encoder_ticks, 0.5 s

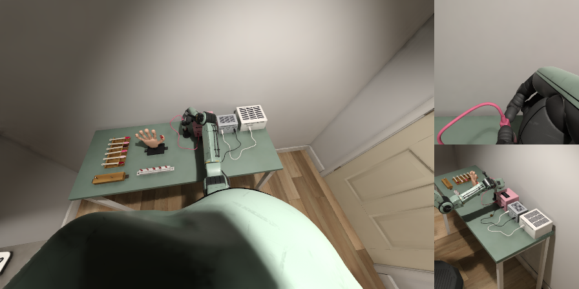R joints -33 26 81 33 -60 20, 585 507 145, -29 65 -71, 91 41 1, 0, tips 23 42 129, 25 68 130, 8 55 76, -14 52 67. Torso joints 646. Base. Head 25 56. Camera 94 30 834, 51 24 -83, 43 -90 0
1678,2343,2965,2421,1360,2276,0,23,42,129,25,68,130,8,55,76,-14,52,67,646,0,0,2048,2337,2685

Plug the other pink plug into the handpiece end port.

1677,2344,2953,2423,1369,2271,0,26,63,118,29,49,117,8,55,76,-14,52,67,646,0,0,2048,2336,2685
